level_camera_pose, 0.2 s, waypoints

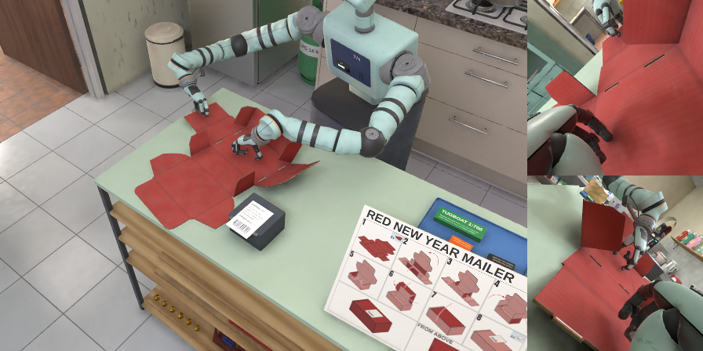R -213 1093 1386, 14 96 -25, 48 -29 -83, 29, tips 13 11 90, 13 68 91, 5 37 62. L -49 1096 1170, 0 100 0, 94 0 -35, 38, tips 12 -5 96, 13 -74 96, 5 -36 63. Base. Camera 1102, 0 71 70, 100 -1 0
R447773596514596475548471417029t500500500i500500500m500500500 L488774543500600500594500465038t500500500i500500500m500500500 B500500500

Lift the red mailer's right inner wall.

R449769594515596475548471417028 L488778542500600500594500465038t503497502i500495501
